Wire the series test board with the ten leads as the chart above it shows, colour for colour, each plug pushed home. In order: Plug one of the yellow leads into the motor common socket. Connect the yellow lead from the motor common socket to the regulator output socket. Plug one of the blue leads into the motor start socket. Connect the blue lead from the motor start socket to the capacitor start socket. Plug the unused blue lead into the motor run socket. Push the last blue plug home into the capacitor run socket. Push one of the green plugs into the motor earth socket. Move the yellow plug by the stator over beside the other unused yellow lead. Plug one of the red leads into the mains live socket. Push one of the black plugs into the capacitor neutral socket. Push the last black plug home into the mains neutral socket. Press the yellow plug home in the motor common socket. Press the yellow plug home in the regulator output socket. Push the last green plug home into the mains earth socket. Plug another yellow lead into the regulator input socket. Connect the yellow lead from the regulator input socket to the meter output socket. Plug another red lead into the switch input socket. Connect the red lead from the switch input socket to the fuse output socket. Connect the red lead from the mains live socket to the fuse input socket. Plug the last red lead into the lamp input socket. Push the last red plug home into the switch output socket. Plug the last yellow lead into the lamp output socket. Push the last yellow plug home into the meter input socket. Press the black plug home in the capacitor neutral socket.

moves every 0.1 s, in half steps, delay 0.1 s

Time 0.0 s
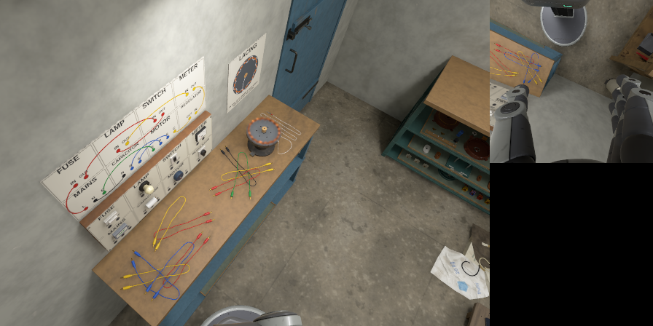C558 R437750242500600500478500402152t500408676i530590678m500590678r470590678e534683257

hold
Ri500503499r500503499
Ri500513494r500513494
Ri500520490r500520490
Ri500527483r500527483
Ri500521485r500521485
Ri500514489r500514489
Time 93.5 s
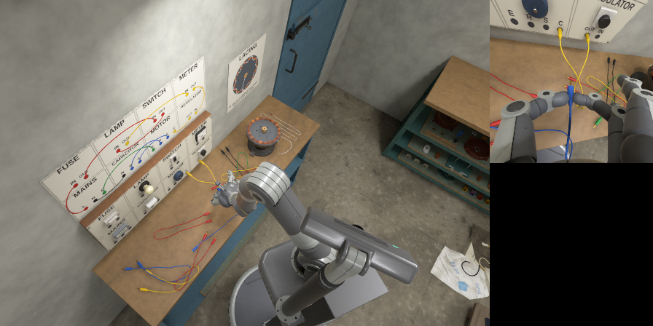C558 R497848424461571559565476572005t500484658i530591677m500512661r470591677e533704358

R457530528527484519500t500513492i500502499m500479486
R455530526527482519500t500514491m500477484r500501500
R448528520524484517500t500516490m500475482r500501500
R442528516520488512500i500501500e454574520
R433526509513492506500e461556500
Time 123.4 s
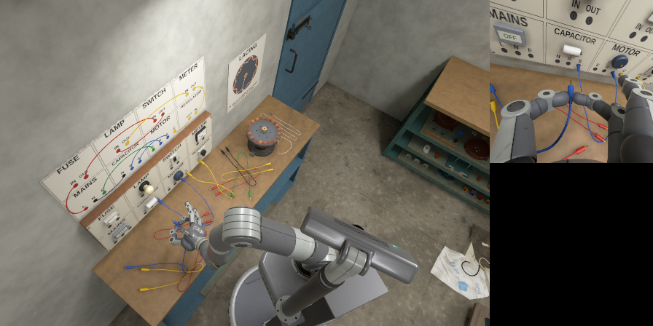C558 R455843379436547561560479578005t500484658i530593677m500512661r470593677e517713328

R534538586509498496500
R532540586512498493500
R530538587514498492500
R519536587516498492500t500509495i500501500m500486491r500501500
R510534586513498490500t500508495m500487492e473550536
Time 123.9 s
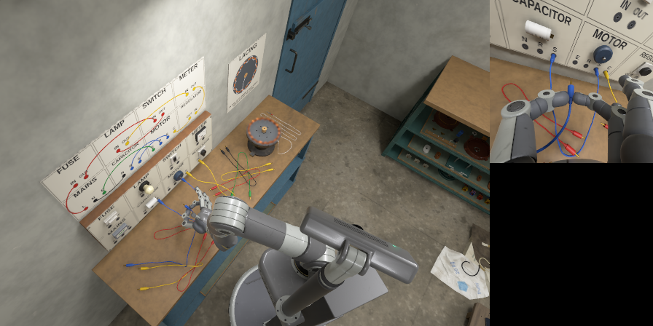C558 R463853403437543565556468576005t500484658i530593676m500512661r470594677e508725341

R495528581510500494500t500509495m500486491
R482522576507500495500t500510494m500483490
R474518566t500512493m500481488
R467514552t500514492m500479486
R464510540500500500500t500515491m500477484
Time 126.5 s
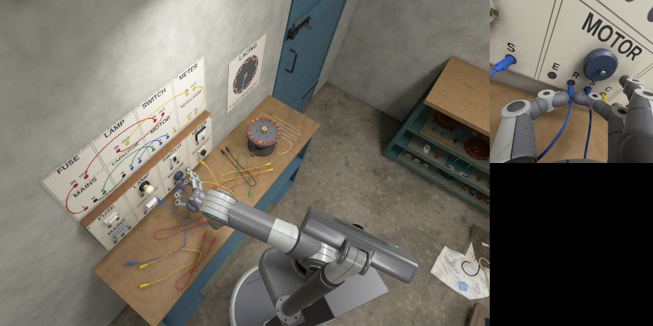C558 R449862432429524566554459574005t500484658i530594676m500512661r470595677e499749358

R498498501515488522500t500509495m500486491
R498498501514490518500t500510494m500483489
R500498500509494512500t500512493m500481488e497530510
Rt500513492m500479486
Rt500515491m500476484
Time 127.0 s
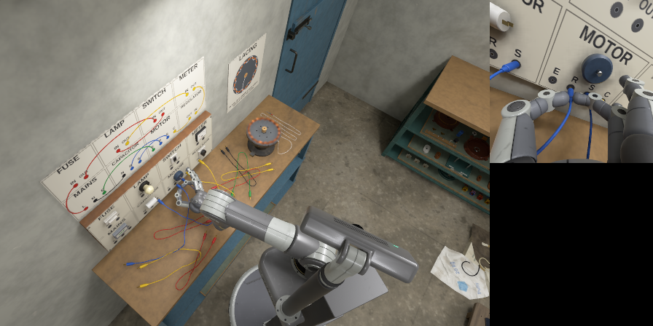C558 R448861432421507561554459574005t500484658i530594676m500512661r470595677e498761364

Rt500511493i500499501m500481488r500498500
Rt500509495i500497502m500486491r500497501
R497500503500500500500t500510494i500498501m500483490r500499500
R491500506499502498500t500512493i500500499m500481488r500501500
R488498509496502495500t500513492i500501499m500479486
R483498511495502493500t500515491i500502499m500476484
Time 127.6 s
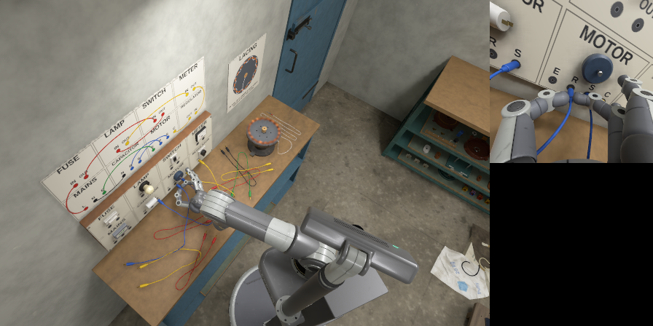C558 R448861432422507562554459574005t500484658i530592677m500512661r470593677e498761364

R485498512495504493500t500516490m500474482r500501500
R482498514496504495500
R479498517498502494500
hold
hold
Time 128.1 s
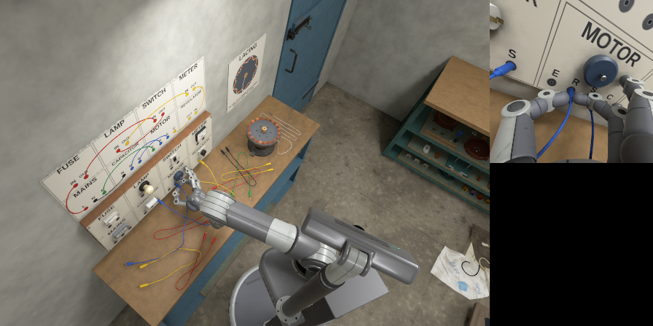C558 R446861434424514563553459574005t500484658i530594676m500513661r470595677e498757362

hold
hold
R487498510500500500500
hold
R488498509t500508495m500486492
R490498508t500500501m500499500
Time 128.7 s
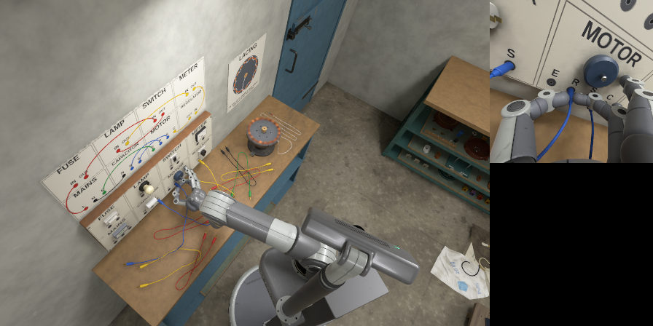C558 R445861434424515564554459574005t500484658i530594676m500512660r470595677e498757361

R493498505t500498500m500501500
R497498503t500497500m500503500
R500498500t500496500m500504500
R504498499t500494500i500509496m500507500r500509496
R507498495t500496500i500512494m500505500r500517491
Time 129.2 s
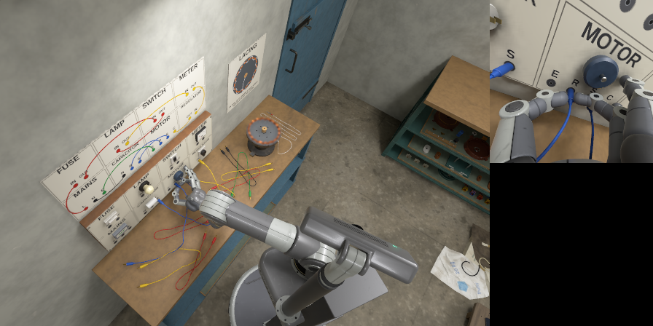C558 R445861434424514564554459573010t500482658i530594676m500515660r470595677e498756361

R513496490t500498500i500522487r500516490
R522494485i500520487r500511492
R532488477i500516489r500509493e502486493
R541486469498500501500i500508493r500512490e501484491
R549484459496500501500r500510492e504480494
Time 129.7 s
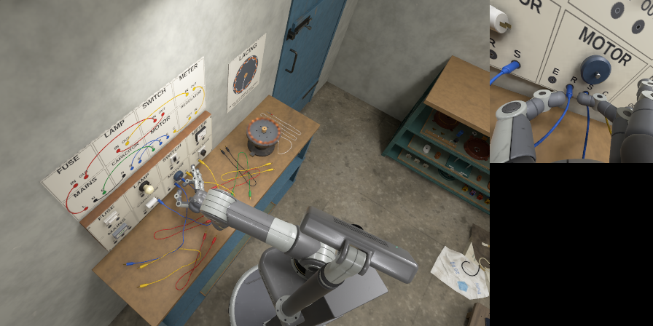C558 R450859431424515563554459574018t500478658i530621661m500520660r470614665e499754361

R554482451493496503500i500503497e509474501
R559480442487494505500i500503497e513468506
R551480433481492505500i500503497r500501499e517464504
R535482426478488504500i500503497e514464499
R509488424482488503500i500503497e510468487
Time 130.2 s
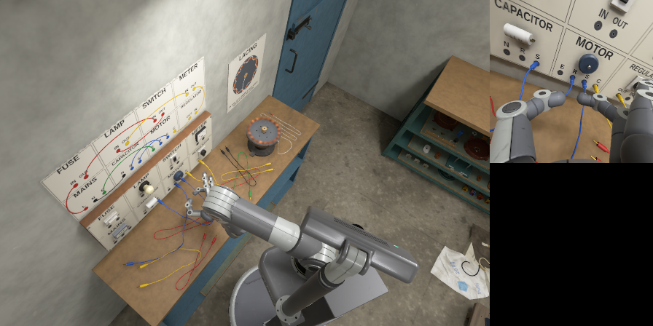C558 R465854416421519559552468580019t500478658i530619662m500520660r470624657e502745360

R481496424485488500500i500503497e504474473
R461504423488488496500e499476460
R450506421491486495500i500503497e496478452
R445506421494486491500e499480447
R443508421496488491500i500505496e499478449
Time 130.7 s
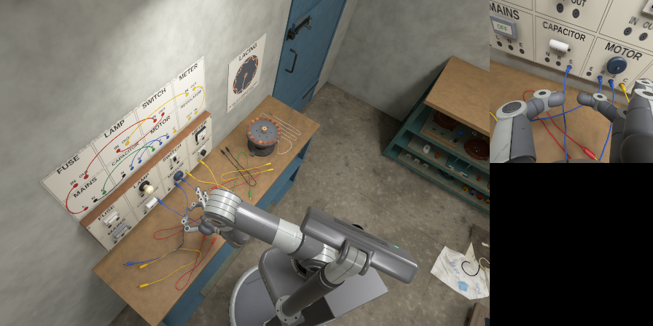C558 R460853394416528546541479589019t500478658i530616664m500520660r470625657e503737351

R443508421496488491500e502480450
R443506421496486491500i500506495e504480451
R445506421496486491500i500505496e505480453
R446506422496488489500i500504496e507482457
R443506421496488489500e507484458
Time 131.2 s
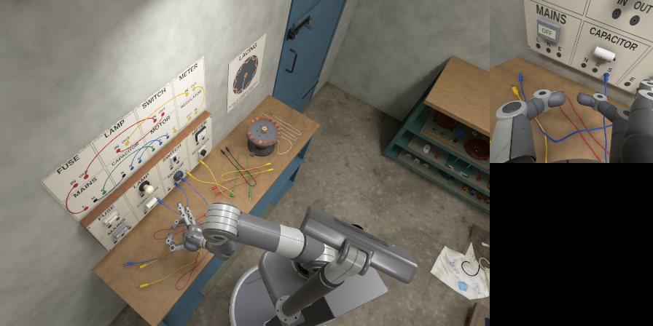C558 R444856372413536534528479594019t500478658i530621660m500520660r470625657e503732338

R445508421496488491500
R447508424496488491500
R447510431496488489500i500501499
R447520441494486490500e498506484
R450534461494488491500e487522494
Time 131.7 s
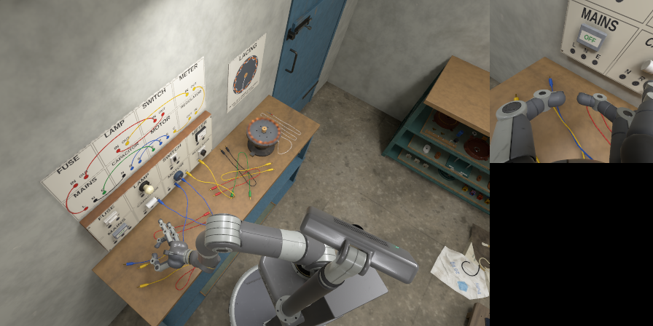C558 R429859350414545523516480597019t500478658i530624657m500520660r470625657e504730328

R454550481495490493500e479538506
R455562496495490493500e474552515
R458564503496492495500
R464560508499496496500
R472548506499498498500
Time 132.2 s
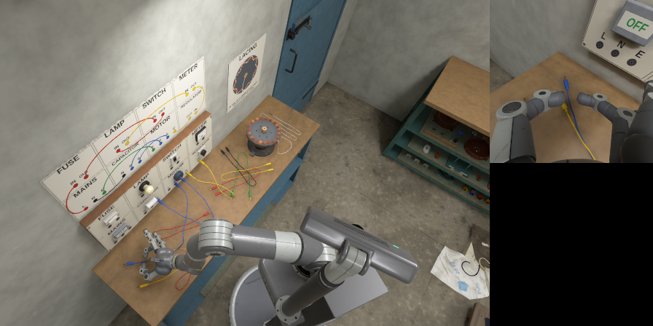C558 R415873344415551513505484598019t500478658i530625657m500520660r470625657e498742329

R482532503
R490518502
hold
R499500503
hold
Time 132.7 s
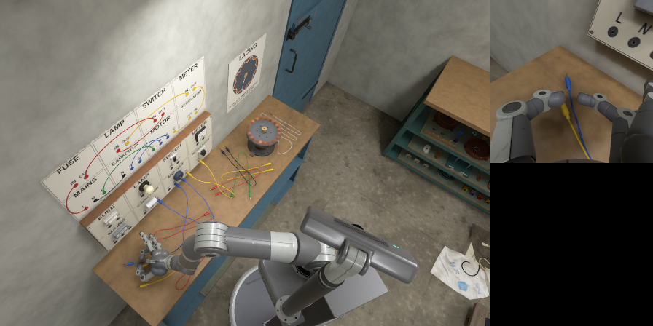C558 R410881344416552512504484599019t500478658i530625657m500520660r470625657e495750331

hold
hold
R494502500
R483506500
R468514502
R460518503e493528492
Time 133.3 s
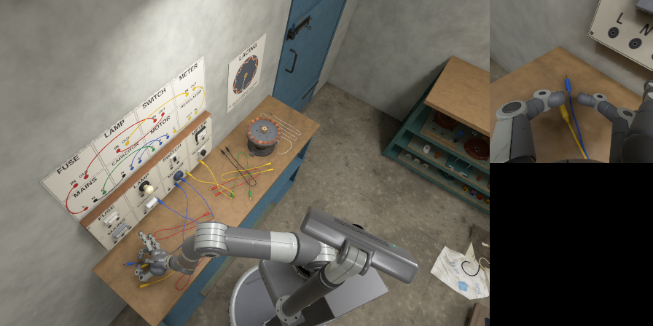C558 R408882345415552512504484599019t500478658i530625657m500520660r470625657e495751331

R463520504
R470520501
R483520500
R494518500
R497512499
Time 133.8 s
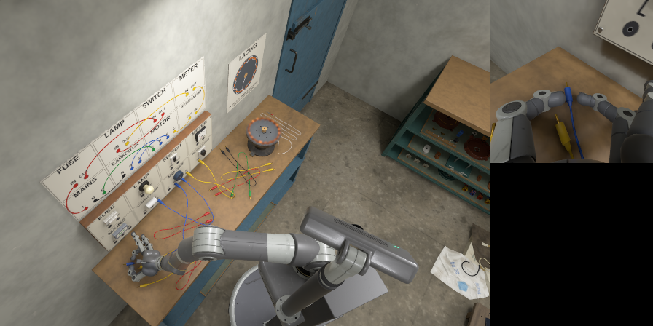C558 R399888345416552512504484599019t500478658i530625657m500520660r470625657e493759330

R500508500
hold
hold
Rt500504500m500495500
Rt500505500
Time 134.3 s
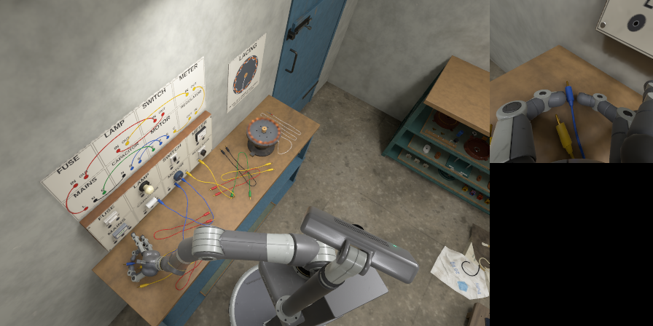C558 R399889345415552512504484599018t500479658i530625657m500520660r470625657e493761331

Rm500495500
Rt500504500m500495500
Rt500504500m500495500
Rm500498500
Rt500502498i500499501m500495497r500499501
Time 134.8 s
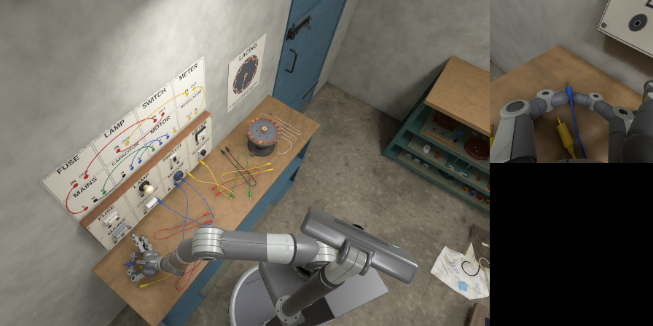C558 R399889345415552512504485599007t500483658i530625657m500513661r470625657e493761331

Rt500507495i500495504m500487492r500494505
Rt500513492i500493506m500479486r500493506
Rt500515490i500492506m500477484r500492506
Rt500516490i500492506m500476484r500492506
R503502501t500517489i500492506r500492506
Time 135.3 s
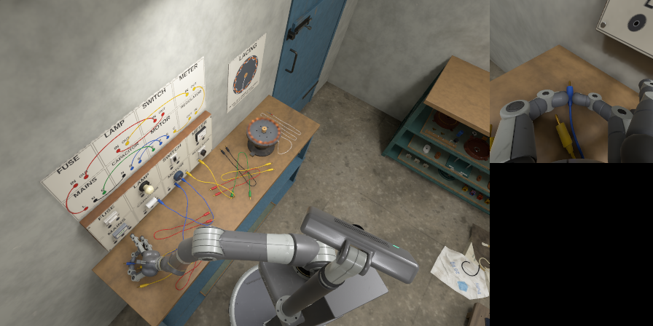C558 R399889345415552512504484599005t500483658i530618662m500511660r470620660e493761330

R502496499i500492505r500492506
R506484498i500492505r500492506
R511468496i500492505r500492505
R521450494500502500500t500516490i500492505m500478486r500492505e512450487
R533438491500506500500t500512492i500492504m500483490r500492505e518436476
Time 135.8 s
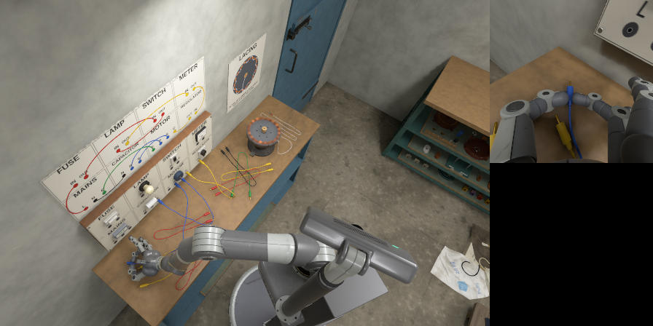C558 R400885345416552512504484599005t500483659i530606670m500511660r470611667e493757330

R542428488503512501500t500509494i500491504m500487494r500492505
R551424487505516502500t500511493i500492504m500485492r500492505
R555420487505518502500t500512492m500482490r500491504
R557420491505520502500t500514491i500498501m500480487r500494503
R556428502505522502500t500515490m500478486r500496502e542436453
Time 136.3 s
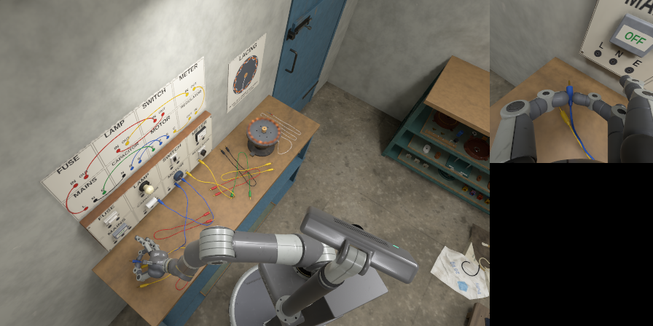C558 R413865342417551523515481597005t500483659i530594676m500511661r470598675e501737321

R556444517503522503500t500517489i500501500m500476484e537452462
R552466540503520503500r500499500
R550488562505522502500
R550502577507522502500
R548508580509520501500
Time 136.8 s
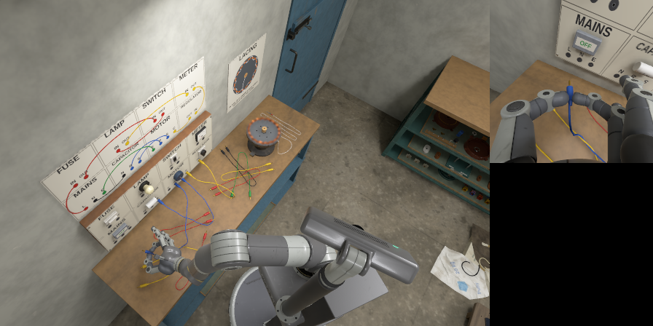C558 R428853350422548540534479592005t500483659i530595677m500512661r470594676e509725315

R548510584510520498500t500515489i500499500m500478485
R544512586512520497500t500516489m500477485
R533516584512518497500t500513491i500498500m500481489r500498501
R518516583510516498500t500511492m500485491e480530510
R499520580507512497500t500509494m500487493e479532517
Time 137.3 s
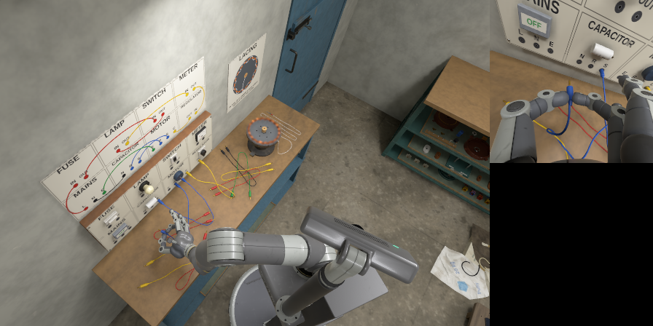C558 R439856374431544558549470582005t500483659i530593677m500511661r470594676e506729318

R484520575506510498500i500501500e478532526
R474516566t500511492m500485491r500501500e481530529
R467514552502504499500t500512491i500501500m500482489
R464510540t500514491i500501500m500480488r500501499
R466506528t500515490m500478486
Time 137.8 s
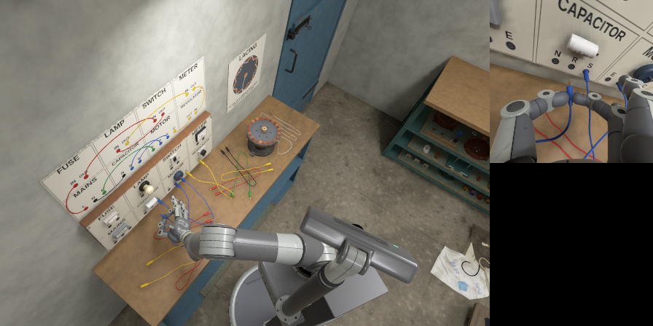C558 R435861393437542565555466576005t500483659i530594677m500512661r470594677e500738325

R475504518t500517488m500476484
R485502510r500501500
R493500505t500515489m500478485
Rt500512492i500497501m500483490r500498501
Rt500509494i500496501m500488494r500496502
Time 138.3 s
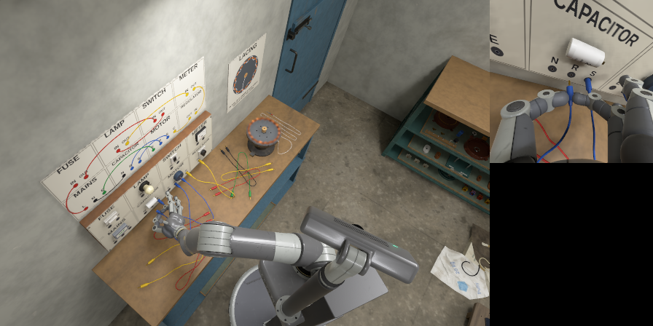C558 R428862398437542565555465576005t500483659i530595677m500512661r470595676e498741328

Ri500498501r500498501
Ri500501500
Ri500502499r500502499
hold
R501500502
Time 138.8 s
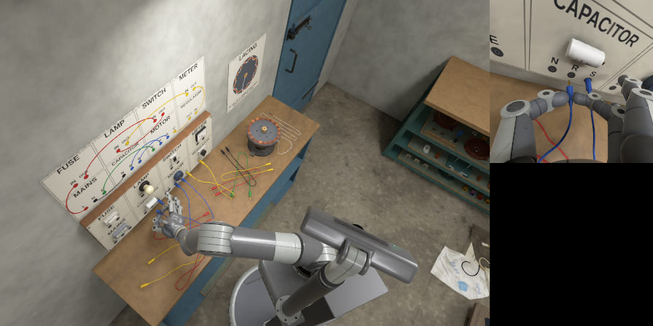C558 R428862398437542565555466576005t500484659i530593677m500512661r470593677e499741328

R497500503499502498500
R494498507497502499500
R492498507497504499500
R493498509497504497500
R492498507499502496500
R494498507
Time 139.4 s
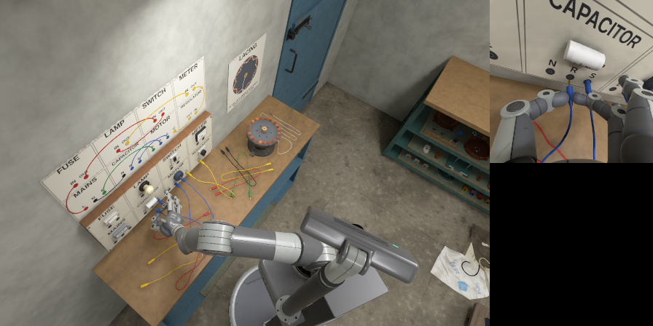C558 R427862400439544566557466575005t500484659i530593677m500512661r470594677e499741328

R494500507
R494500507
R495500504506496509500
R498498501514490520500
R499500498521486526500i500501500m500487492r500501500
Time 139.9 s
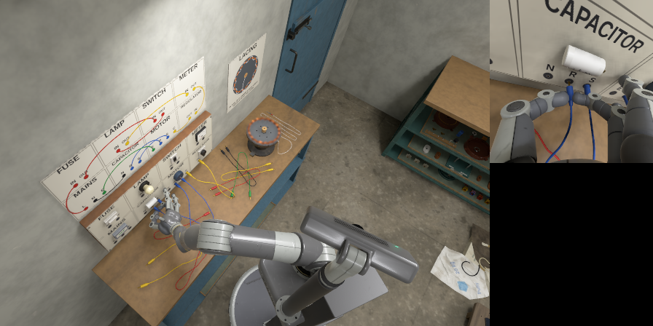C558 R425862402438542566557466575005t500484658i530593677m500512661r470594677e498742329

R497498497522486528500
R497500497522486528500t500510493m500484490
R497500499522484530500t500512493m500482489
R497500499515488522500t500513491m500480487
R498500501506494510500t500515490m500477485
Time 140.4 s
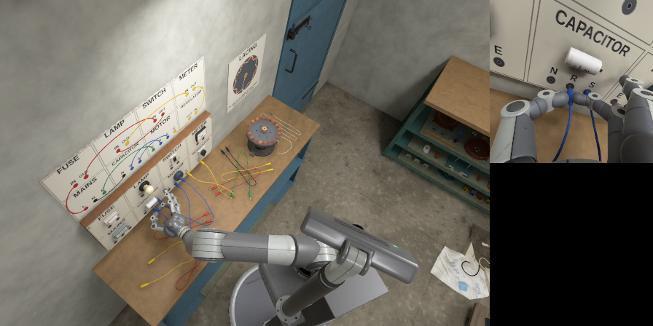C558 R425861401423512562556466576005t500484658i530594677m500512661r470595677e493759328

Rt500516489m500475483
R498498501
hold
R494498502500500500500
R490498506499502496500
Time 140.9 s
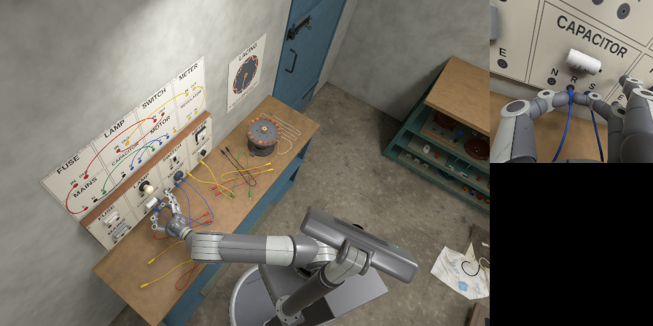C558 R424861401421507561555466576005t500484658i530594677m500512661r470595677e492763328

R485498510498502494500
R484498513496502495500
R482498514496502495500
R479498517495502493500
R481498516496502495500
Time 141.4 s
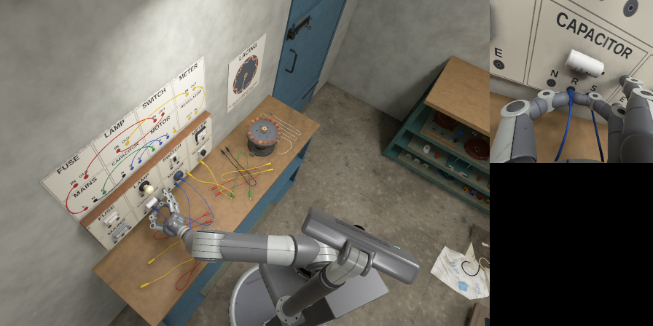C558 R422861402422512562555466576005t500484657i530594677m500513661r470595677e493760329

Rt500515491m500474482
hold
hold
hold
hold
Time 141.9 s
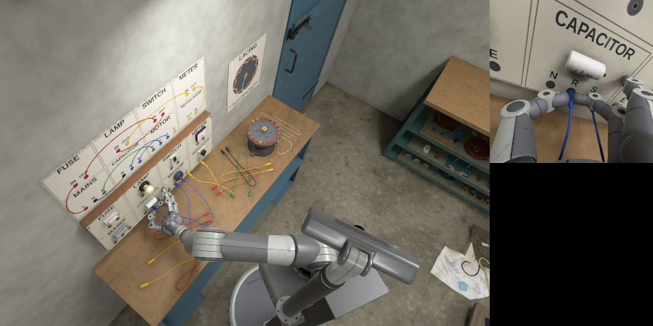C558 R422861402424514564557466575005t500484657i530595676m500512661r470595677e493759329

hold
hold
R494500507t500511494m500480488
R500500500t500504498m500493496
R500500500t500499500m500501500
R500500500t500498500m500502500e500500496
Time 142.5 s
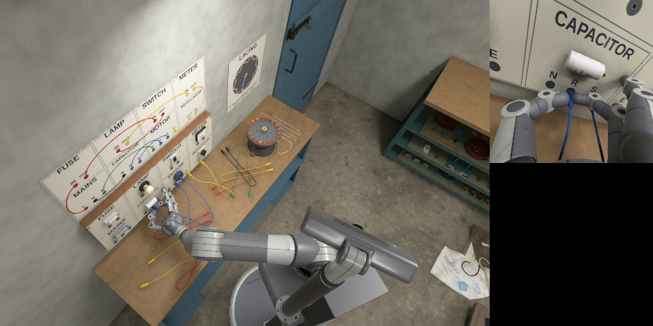C558 R422861402424514564557466575005t500484657i530595676m500512661r470595677e493759329

R507502497t500496500m500504500e502496493
R514504492499498496500t500496500
R518504491497500497500
R517502489t500499500i500511494m500502500r500511494
R510502494t500501500i500519490m500501499r500517491
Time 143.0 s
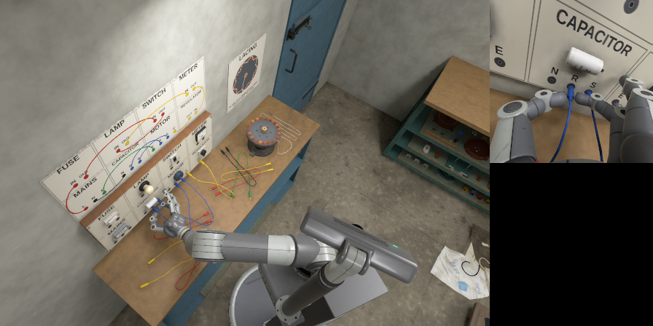C558 R425861401424516563556466576013t500480657i530595676m500516661r470595676e493758328

Ri500523486r500519489
Rr500515489
Rr500509493
Rt500504501i500508493m500496500r500510492
Rt500505501m500495500
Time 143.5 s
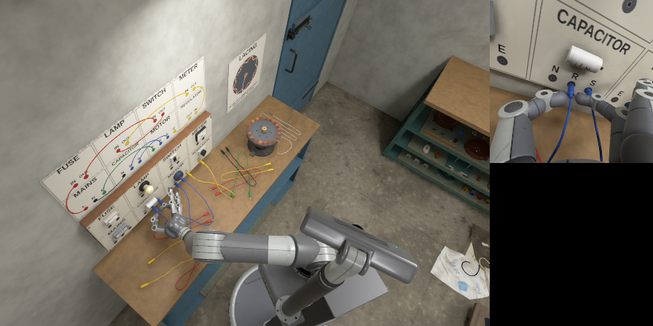C558 R425862400424516563555466576012t500481657i530617663m500517660r470619662e493757327

Rm500495500
Rt500504500m500495500
Rt500504500m500495500
Rt500504500m500495500
Rt500500499m500499499
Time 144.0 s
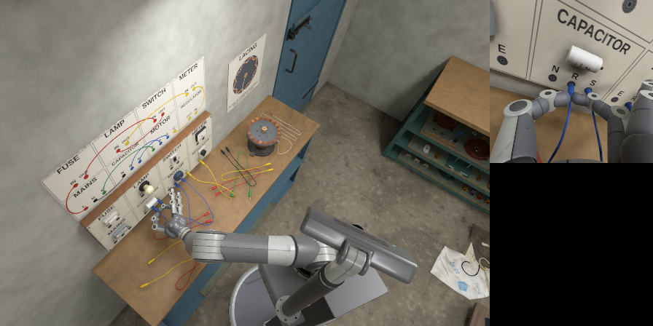C558 R425862400424516563555466576000t500487659i530623659m500510661r470624657e493757327

Rt500506496i500500499m500489494r500498502
Rt500512492i500497503m500481487r500495505
R495500504t500516489i500493505m500474482r500492506
R488500509i500493506r500492506
R482498515i500492506r500492506
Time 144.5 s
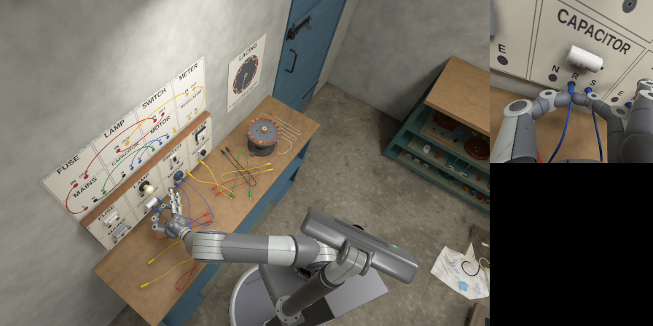C558 R425862400424516563555466576000t500487658i530616664m500510660r470617663e493757327

R479498517i500492505r500492505
R482498515i500493505r500492505
Ri500494504m500474483r500492505
Ri500494504r500492505
Ri500498501r500492505
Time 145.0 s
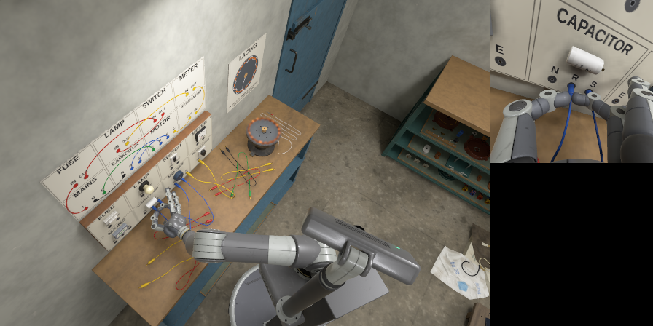C558 R424862401424517563555466576000t500487658i530606671m500510660r470606671e493758328

Rr500492504
Ri500499500
Rt500516490m500475483r500498501
R487498511t500511493i500504497m500482489r500507497
R488498509t500501497i500515490m500496496r500517490
R494498507t500493500i500516489m500507500r500517490
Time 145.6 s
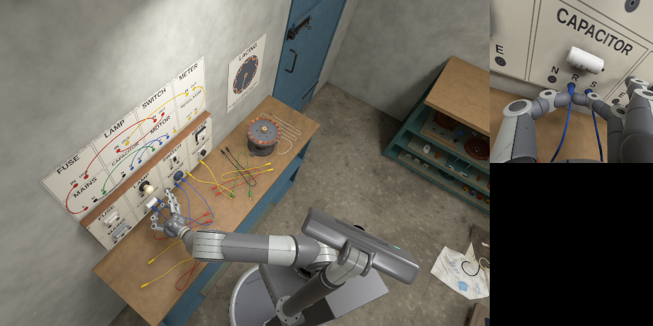C558 R424862401424517563555466576000t500487658i530604672m500510660r470599674e493757328

R499498503t500492501i500515489m500509501r500515489
R504500499t500492502i500509492m500510502r500513490
R508500493t500496501m500504501r500509492
R512498491t500499500
R515494490r500502498
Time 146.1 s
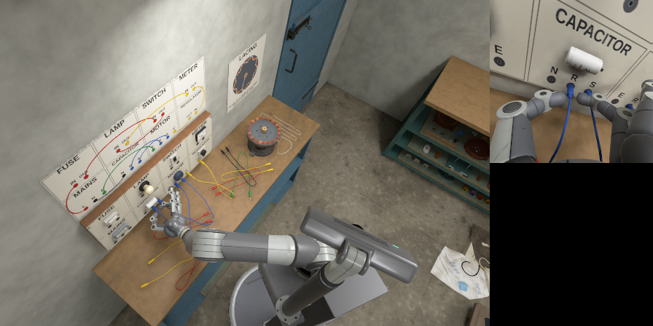C558 R425861401424516563555466576017t500479658i530623658m500519660r470623658e493757328

R527488481r500503497
R539484474499498498500i500501500r500503497
R547482471493494494500r500505496
R553482471488492492500
R558480473482486488500
